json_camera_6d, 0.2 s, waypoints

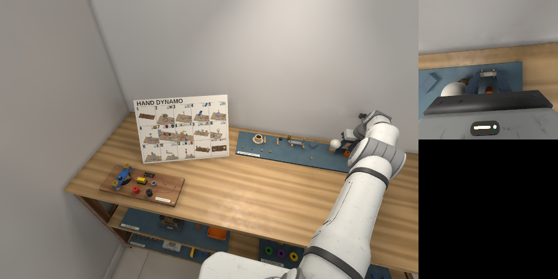R 685 36 951, 6 49 87, 98 16 -16, 37. Base. Camera 730, 0 -71 -71
{"arm": {"position": [0.685, 0.036, 0.951], "rotation": [0.214, -0.857, 0.468, 0.975, 0.158, -0.155], "gripper": 0.037}, "base": [0.000, 0.000, 0.000]}

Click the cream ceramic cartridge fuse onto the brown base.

{"arm": {"position": [0.685, 0.037, 0.952], "rotation": [0.214, -0.857, 0.469, 0.975, 0.158, -0.155], "gripper": 0.027}, "base": [0.000, 0.000, 0.000]}
